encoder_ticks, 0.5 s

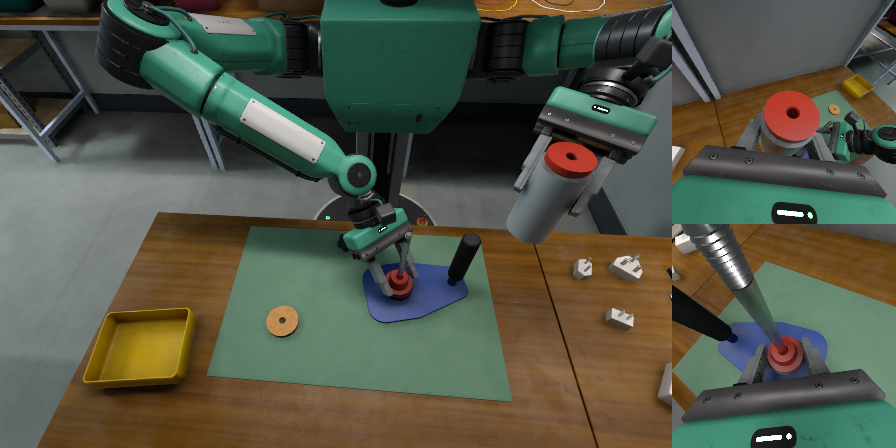R joints 118 23 -125 118 -129 35 82, 583 17 47, 54 45 -71, 64 -77 -1, 51. L joints 130 58 -104 121 87 -49 -142, 587 176 289, 69 -45 -57, -54 -84 1, 58. Torso joints 540. Base. Camera 910 -55 621, -61 -7 -79, -8 100 -3
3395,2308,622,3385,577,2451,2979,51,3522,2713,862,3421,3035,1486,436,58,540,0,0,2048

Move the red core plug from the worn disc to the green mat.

3481,2306,618,3387,696,2423,2920,38,3523,2714,862,3421,3036,1485,436,52,540,0,0,2048
